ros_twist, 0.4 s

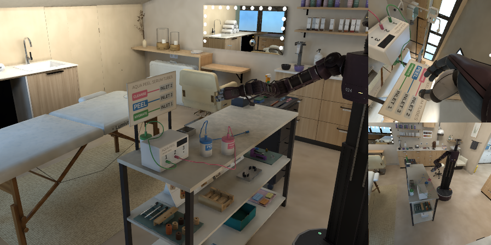R 583 -446 1209, 13 -91 -40, 99 11 7, 26, tips 12 20 105, 20 59 106, 5 58 106, -8 34 55, -18 33 50. Base. Camera 1599 916 1713, -47 -81 -35, -86 51 0

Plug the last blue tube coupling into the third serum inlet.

twist: {linear: {x: -0.152, y: 0.050, z: -0.086}, angular: {x: 0.91, y: 0.26, z: 0.68}}
gripper: {position: 0.025}
thumb: {thumb_x: 0.000, thumb_y: 0.000, thumb_z: 0.000}
index: {index_x: 0.000, index_y: 0.000, index_z: 0.000}
middle: {middle_x: 0.000, middle_y: 0.000, middle_z: 0.000}
ring: {ring_x: 0.000, ring_y: 0.000, ring_z: 0.000}
little: {little_x: 0.000, little_y: 0.000, little_z: 0.000}
cmd_vel: {linear: {x: 0.000, y: 0.000}, angular: {z: 0.000}}
